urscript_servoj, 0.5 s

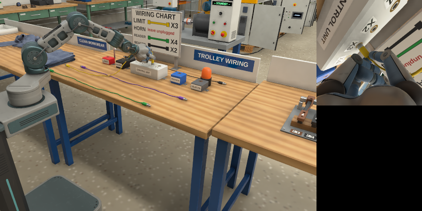R joints -35 63 51 77 -18 -7 -13, 845 -145 973, 87 -12 -48, 47 -7 88, 0, tips 0 21 129, 12 0 159, 0 -19 96, -10 0 159. Torso joints 594. Base. Camera -477 -1098 1468, 73 50 -46, 57 -82 0
servoj([-0.6030, 1.1081, 0.8906, 1.3440, -0.3208, -0.1276, -0.2249])
rq_move(255)
set_thumb([0.000, 0.021, 0.129])
set_index([0.012, 0.000, 0.159])
set_middle([0.000, -0.019, 0.096])
set_ring([-0.010, 0.000, 0.159])
set_torso([0.594])
set_base([0.000, 0.000, 0.0000])

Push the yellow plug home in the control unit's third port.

servoj([-0.5907, 1.0877, 0.9175, 1.3284, -0.3090, -0.1133, -0.2187])
set_thumb([0.000, 0.028, 0.121])
set_index([0.007, 0.000, 0.157])
set_middle([0.000, -0.023, 0.099])
set_ring([0.003, 0.000, 0.151])
